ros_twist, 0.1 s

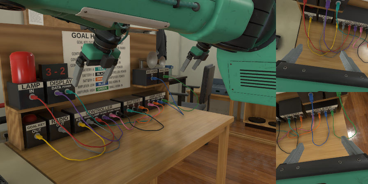R 491 -309 259, 55 -1 -84, 0 -100 1, 106. L 489 303 260, 53 1 -85, 1 -100 -1, 105. Base. Camera -100 724 359, 66 -72 -19, -74 -68 0

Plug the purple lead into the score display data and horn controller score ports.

finished: true
